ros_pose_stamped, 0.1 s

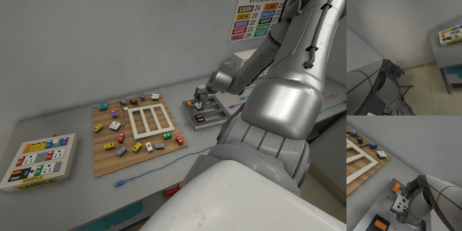R 360 -649 91, -4 3 -100, 81 -58 -5, 39, tips 14 22 134, 26 77 135, 6 77 135, -11 46 61. L 406 561 310, 0 0 -100, -100 0 0, 104, tips 9 10 133, 25 -112 135, 6 -113 135, -11 -113 131. Base. Head -52 46. Camera 101 -64 643, 42 -55 -72, -79 -61 0
right_pose: {position: {x: 0.3599, y: -0.6486, z: 0.0909}, orientation: {x: -0.890, y: -0.456, z: 0.013, w: 0.023}}
right_gripper: {position: 0.0394}
right_thumb: {thumb_x: 0.0138, thumb_y: 0.0216, thumb_z: 0.1339}
right_index: {index_x: 0.0262, index_y: 0.0771, index_z: 0.1354}
right_middle: {middle_x: 0.0065, middle_y: 0.0772, middle_z: 0.1351}
right_ring: {ring_x: -0.0107, ring_y: 0.0462, ring_z: 0.0608}
left_pose: {position: {x: 0.4056, y: 0.5614, z: 0.3101}, orientation: {x: 0.707, y: -0.707, z: -0.001, w: 0.001}}
left_gripper: {position: 0.1037}
left_thumb: {thumb_x: 0.0088, thumb_y: 0.0099, thumb_z: 0.1331}
left_index: {index_x: 0.0249, index_y: -0.1125, index_z: 0.1348}
left_middle: {middle_x: 0.0065, middle_y: -0.1126, middle_z: 0.1353}
left_ring: {ring_x: -0.0114, ring_y: -0.1132, ring_z: 0.1313}
base: {forward: 0.0000, left: 0.0000, turn_left: 0.000}
head: {pan: -0.916, tilt: 0.801}

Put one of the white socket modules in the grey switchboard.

right_pose: {position: {x: 0.3605, y: -0.6485, z: 0.0789}, orientation: {x: -0.889, y: -0.456, z: 0.021, w: 0.044}}
right_gripper: {position: 0.0249}
right_thumb: {thumb_x: 0.0158, thumb_y: 0.0476, thumb_z: 0.1279}
right_index: {index_x: 0.0248, index_y: 0.0635, index_z: 0.1325}
right_middle: {middle_x: 0.0060, middle_y: 0.0636, middle_z: 0.1303}
right_ring: {ring_x: -0.0107, ring_y: 0.0460, ring_z: 0.0611}
left_pose: {position: {x: 0.4060, y: 0.5614, z: 0.3100}, orientation: {x: 0.707, y: -0.707, z: 0.000, w: 0.001}}
base: {forward: 0.0001, left: 0.0000, turn_left: 0.000}
head: {pan: -0.914, tilt: 0.801}
